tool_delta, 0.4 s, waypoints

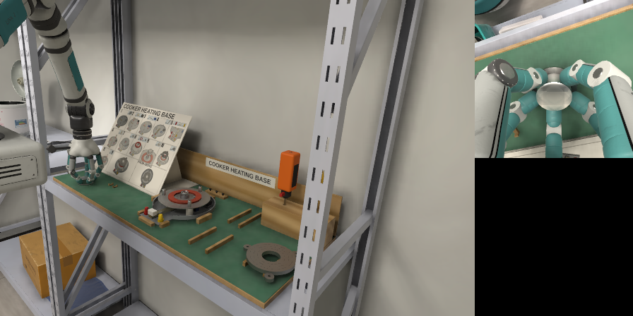R -522 418 1064, 0 100 -1, 36 1 93, 32, tips 0 -24 146, 23 -8 146, 14 19 146, -14 19 146, -22 -7 146. Base. Camera 451, 2 28 96, 100 -6 0

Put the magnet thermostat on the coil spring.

R496499489500500500485t500508497i488504494m493491495r507490494l512504494
